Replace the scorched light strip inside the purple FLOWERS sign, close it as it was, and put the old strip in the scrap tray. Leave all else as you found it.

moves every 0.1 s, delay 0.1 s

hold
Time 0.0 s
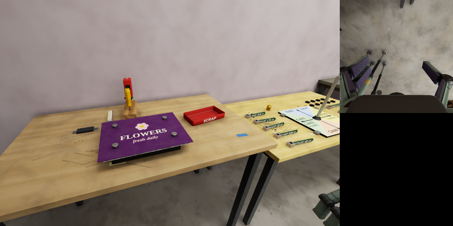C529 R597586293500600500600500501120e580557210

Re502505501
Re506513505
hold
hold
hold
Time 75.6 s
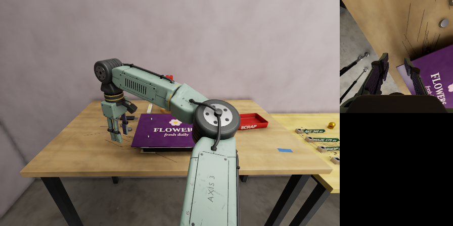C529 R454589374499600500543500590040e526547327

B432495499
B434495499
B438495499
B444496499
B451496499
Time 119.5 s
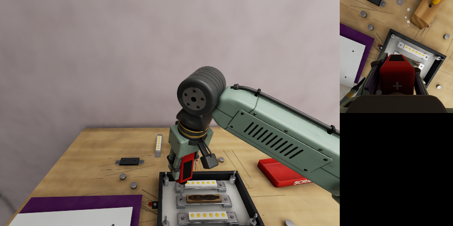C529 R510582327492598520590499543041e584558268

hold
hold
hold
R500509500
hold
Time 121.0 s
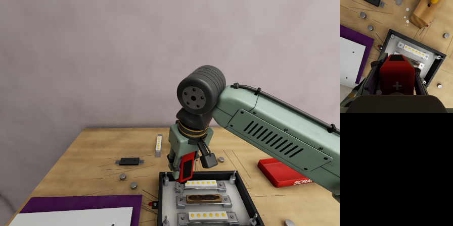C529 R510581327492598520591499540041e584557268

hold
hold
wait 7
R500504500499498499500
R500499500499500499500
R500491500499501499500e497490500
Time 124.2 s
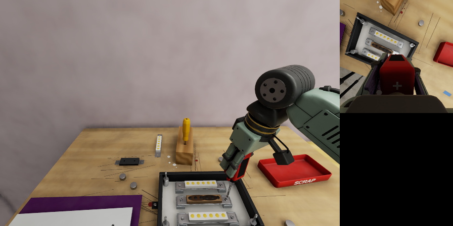C529 R547581327492598519590499543041e587558242

R500506500
R500507499
R500509499
hold
hold
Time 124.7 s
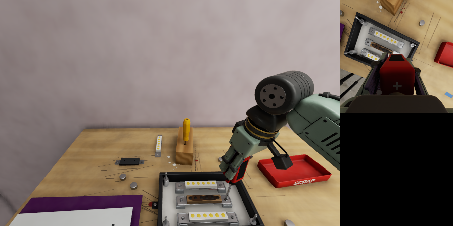C529 R547583327492598520590499543042e588560241

hold
hold
hold
hold
hold
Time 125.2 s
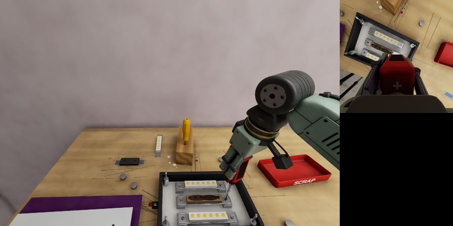C529 R547583327492598520590499543041e588561241

hold
hold
R500508501
hold
hold
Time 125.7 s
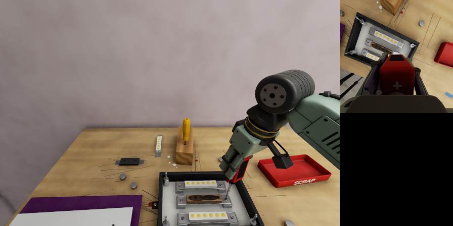C529 R547582328492598520590499543041e588560241

hold
hold
hold
hold
R501509500
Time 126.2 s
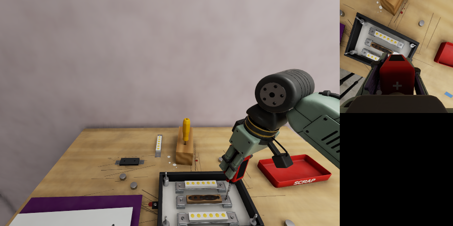C529 R547582328492598520590499543041e588560242

hold
R500509500
hold
R500509501
hold
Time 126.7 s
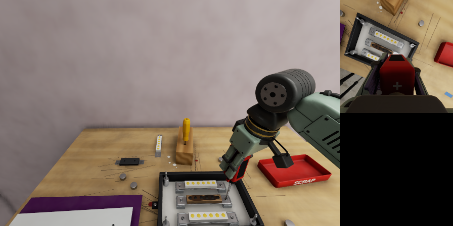C529 R547582327492598520590499543041e588560241

hold
R500509500
hold
hold
R500509500
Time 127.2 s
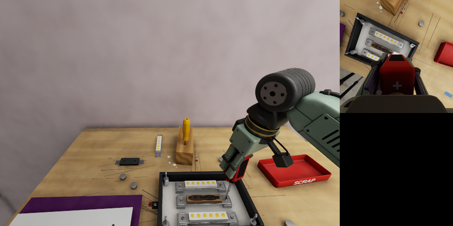C529 R547582328492598520590499543041e588560242

hold
hold
R501509501
hold
hold
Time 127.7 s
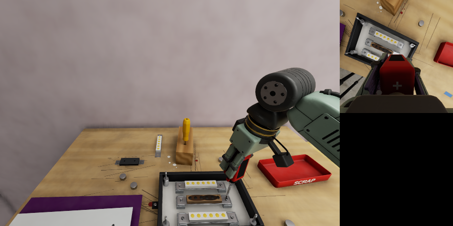C529 R547582328492598520590499543041e588560242

R500509500
hold
hold
hold
hold
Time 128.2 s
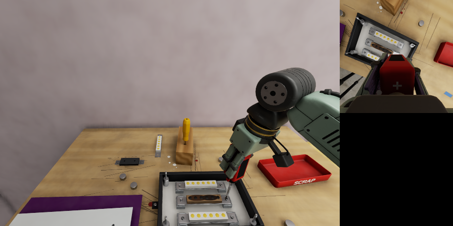C529 R547582327492598520590499543041e588560242

R500505500499498500500
R500499500499496500500e499497501
R500490500
R500478500
R500470501
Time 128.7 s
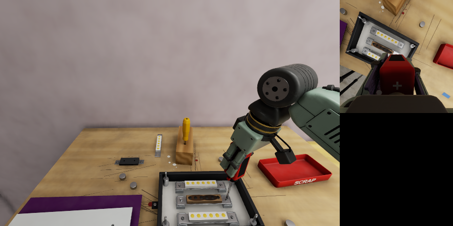C529 R547579327491598519589500546041e588559241

R499470506
R499479517500503500500e493481516
R498490529500506500500e492481522
R497497542500508500500e491484531
R496499550501510499500e489485539
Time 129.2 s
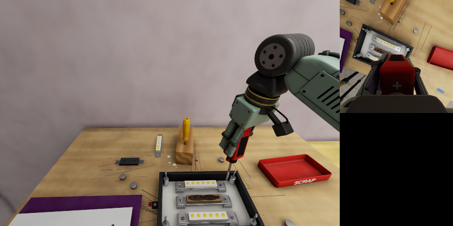C529 R546568336492598519591500541041e585550249

R496499553501511499500e487487542
R496499553501510500500e485488541
R496500553501510500500e483490541
R496500554501511500500e480492542
R496499553501511499500e477494542
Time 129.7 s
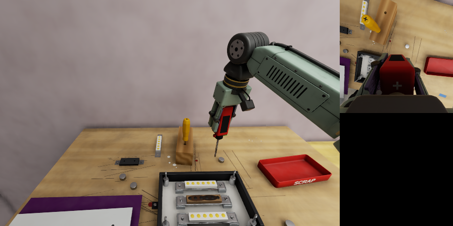C529 R544569364495598519597500523041e577543271

R496499553501511499500e474496543
R493499553501510499500e471497544
R489500552501510500500e467499544
R480499549502510500500e464499542
R472499543502510499500e462500538
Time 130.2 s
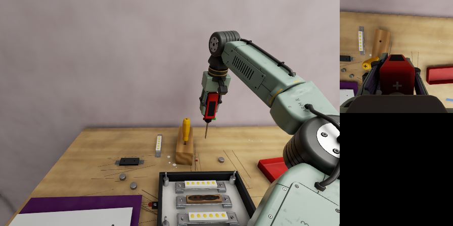C529 R541568392499598519600500504041e562541295

R463499531501510499500e465498530
R459500518501509499500e472497521
R466499509501506500500e481497512
R477499504500504500500
R489499502
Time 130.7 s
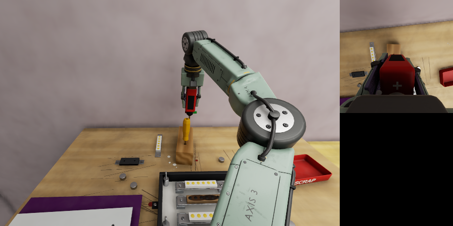C529 R523568404503598521599499490041e546540310

R496499500
hold
hold
R499504499501500500500
R499509499e509508499
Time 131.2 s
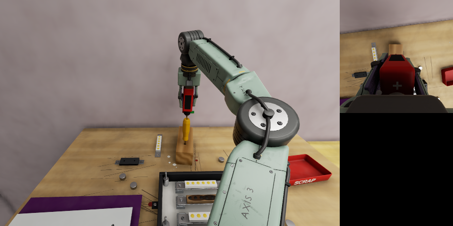C529 R521568404503598520599499489041e545540311

R500511499e509511501
R500512499e507512502
R499517499e508511500
R500523500e510512498
R500525500e510511498
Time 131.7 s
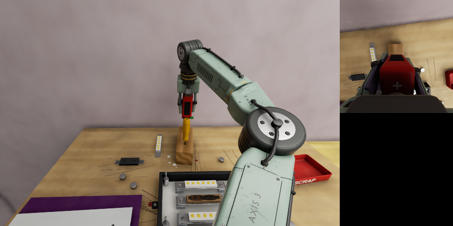C529 R521577404503598521599499489041e549545311

R500524500e509511498
R500518500
R500512499
R500505499
hold
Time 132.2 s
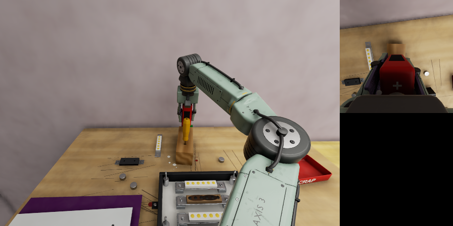C529 R521587404503598521599499489041e553550310

hold
hold
R500500500500500500522
hold
hold
hold
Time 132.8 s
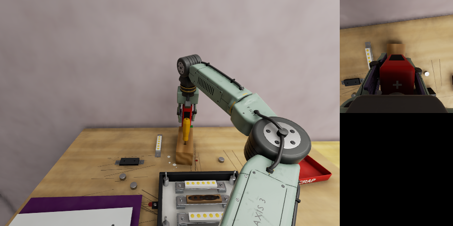C529 R521587404503598521599499489050e553551310

hold
hold
R500499506
R502497517
R504495529
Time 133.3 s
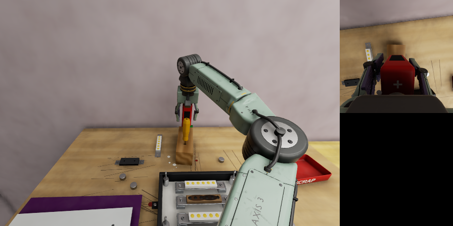C529 R521587406503598521599499489064e553551311

R506493537
R513494532
R525496518
R539497504e503498498
R546498496501501500500e515497492
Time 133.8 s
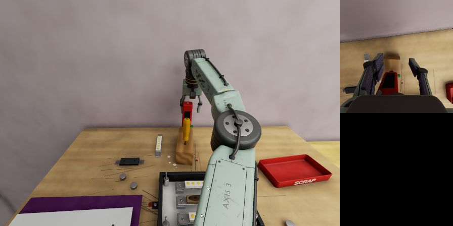C529 R529584419503598520599499489064e538552321

R542500488500505500500
R531503478500512501500
R517506465499519502460
R508508452498526503460e546495462
R504510445497530504460e542493458
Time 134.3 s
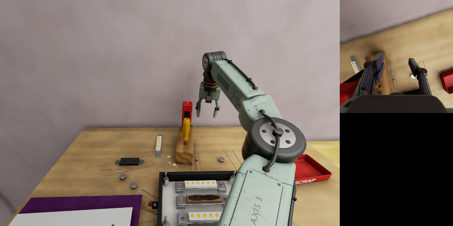C529 R546586407505598519595501468060e553552311

R503510443497532504461e536493457
R502510443497532505500e531494459
R502510443497532505500e527495459
R502510443496532505500e522494459
R503511442496533504500e519493457
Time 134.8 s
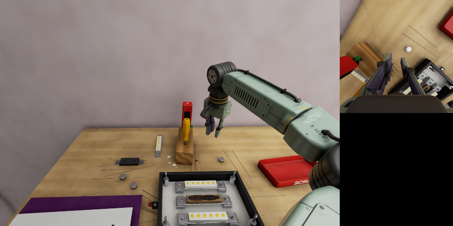C529 R547591377507599513561506421018e572548288

R502510444496532504500e519502460
R502510443497532505500e520510461
R502510443497532505500
R502509444497532504500
R502510446496531504500
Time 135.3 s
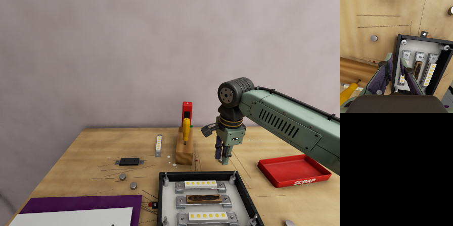C529 R548597346505600505507505400018e582549265

R502511451497529504500e504497455
R502516461497522504500
R501525476498514502500
R500530490498507501500
R500527498
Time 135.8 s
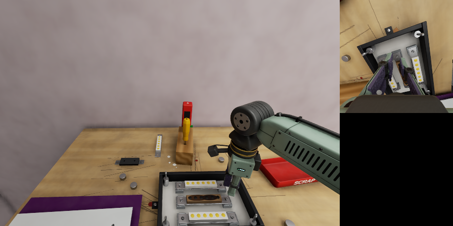C529 R549606327501600501468501405018e585550244

R500518499
hold
hold
R500500501
hold
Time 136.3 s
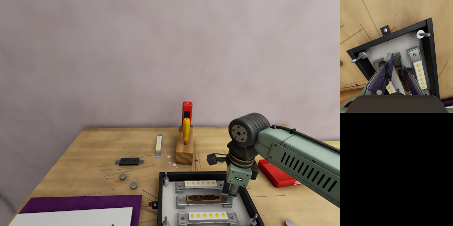C529 R549612326500600500467500406018e586554244

R500502500
R500505500
R500508500
R500508501
R500506500e500500499
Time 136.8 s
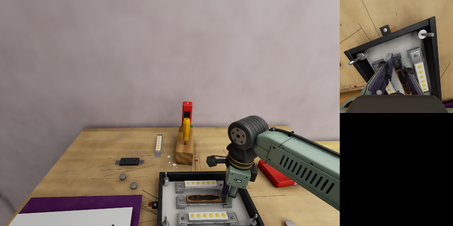C529 R549615326500600500467500406018e586555244

Re500498498
hold
hold
R500501500500500500491
hold
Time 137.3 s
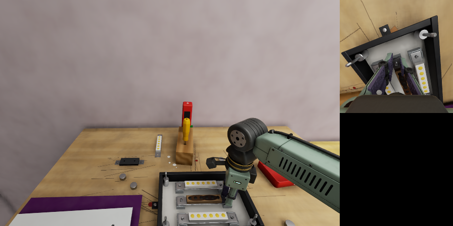C529 R549616326500600500467500406018e586555244

hold
hold
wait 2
R500499500
R500497500
R500497500
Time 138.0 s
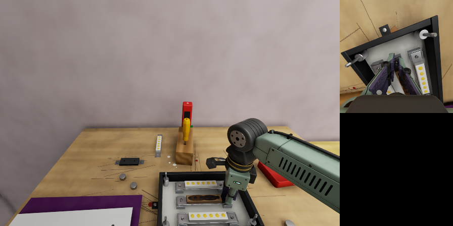C529 R549616326500600500467500406008e586555244

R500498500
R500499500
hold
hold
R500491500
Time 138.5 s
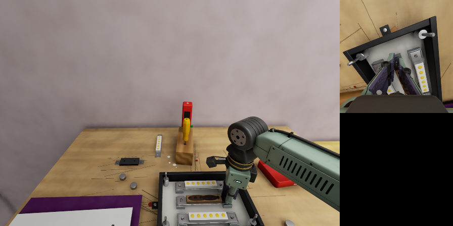C529 R549615326500600500467500406008e586554244

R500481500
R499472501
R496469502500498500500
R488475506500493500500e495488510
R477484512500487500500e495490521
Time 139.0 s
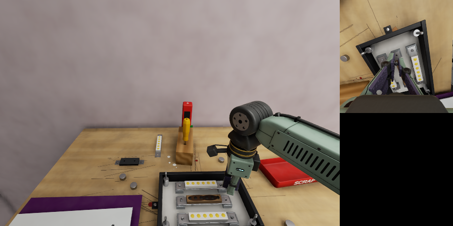C529 R547603327500600500469500405008e585551245

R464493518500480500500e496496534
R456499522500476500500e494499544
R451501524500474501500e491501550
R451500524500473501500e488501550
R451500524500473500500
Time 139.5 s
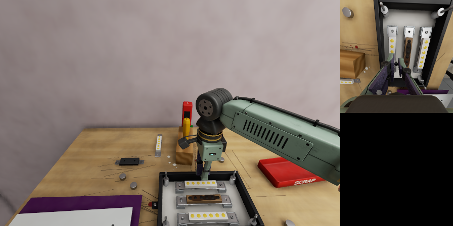C529 R526600338500600500509500400009e582548264

R451500524500473500500
R451500524501474501500
R452500524501474501500e474503545
R452500524501473500500e470502544
R451500524501473500500e467504544
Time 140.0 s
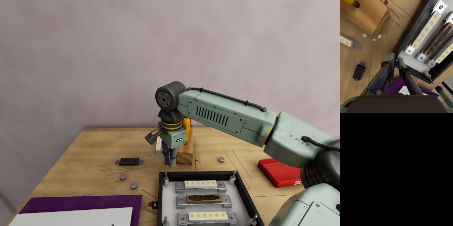C529 R500600351500600500556500417008e570549291

R451500524500474501500e465505541
R451500524500473501500e462506539
R451501524501473500500e460507536
R450500525501473500500e457507533
R453500524501474501500e456506529
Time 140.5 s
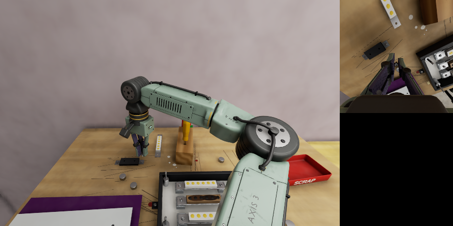C529 R473600364500600499589499454008e550552313

R454500524501475501500e456506525
R459504520501478501500
R470511515501484500497
R484522509501490500504
R494531504
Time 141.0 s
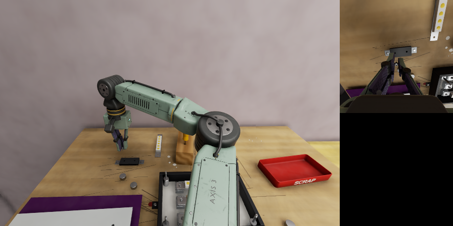C529 R453603374500600500600500491008e529556326

R499531501500499501500e505513502
R501522501
R501512500
hold
hold
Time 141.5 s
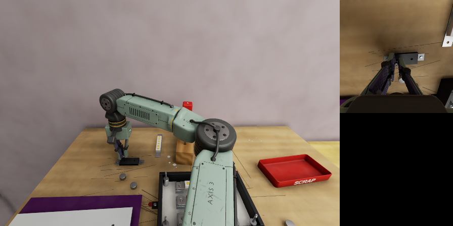C529 R452615375500600500600500493008e529562327

hold
R501503500
R501506500
R501507500
R500505499
hold
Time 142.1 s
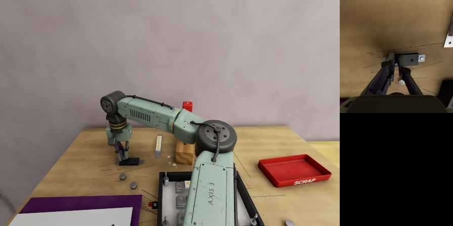C529 R453617375500600500600500493008e530563328

hold
hold
R500503500
R501506500
hold
hold
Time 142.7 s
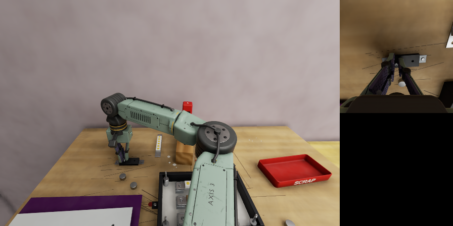C529 R453619374500600500600500493008e530564328

hold
R500501501
R500502501500500500510
R500502500500500500504
hold
hold
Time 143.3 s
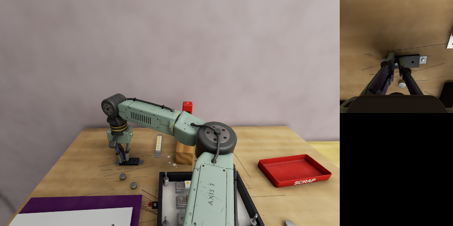C529 R453619375500600500600500493012e530564328

hold
hold
hold
hold
R500489500500500500506
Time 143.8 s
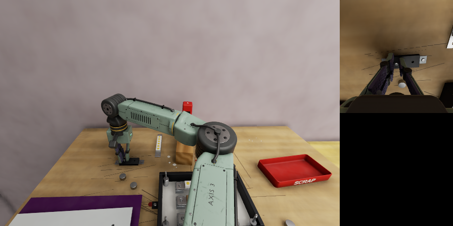C529 R453619375500600500600500493012e530564328

R500476500
R500463500e495481497
R501460498500499500500e495478496
R507466494500495500500e503482494
R515478487500490500500
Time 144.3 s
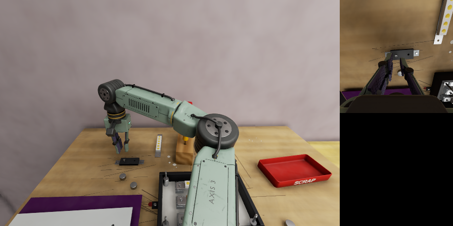C529 R453604374500600500600500494018e529558326

R527490478500482500500
R537497470500476500500
R542500465500473500500e546506478
R542500465499472500500e544507475
R542500465499472499500e543507472
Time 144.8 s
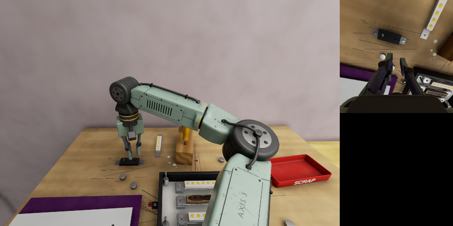C529 R470600360499600501595500532018e546557318

R543501465499472499500e542498465
R544501464499471500500e541499462
R542500464499472500500e538499459
R543500464499471500500e536500455
R543501464499472499500e533498451
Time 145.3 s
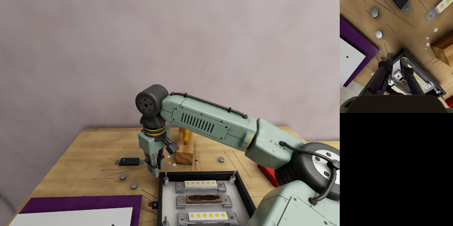C529 R492600341499600501566500575018e568558299

R539502468499474499500e528499453
R531506473499479500500e522507462
R521516482499485500500
R511526491499492500500
R504527498
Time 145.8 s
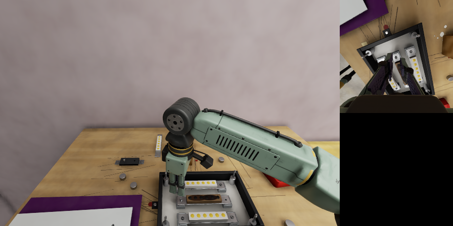C529 R508605327500600501534500594018e582561278

R501523499
R500512499
hold
hold
hold
R500503501
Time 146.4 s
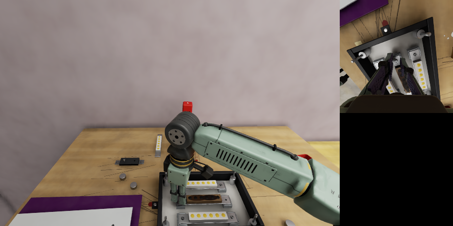C529 R509612327500600500533500594018e583567277

R500506501
R500508500
R500508500e500500499
hold
hold
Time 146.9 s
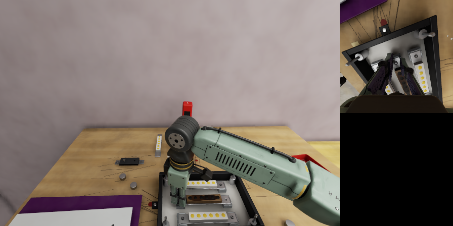C529 R509616327500600500533500594018e583568277

hold
R500500500500500500491
hold
hold
hold
R500499500500500500497
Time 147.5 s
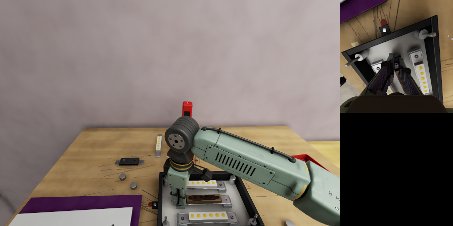C529 R509616327500600500533500594009e583568277

R500498500
R500497500
R500496500
hold
R500498500
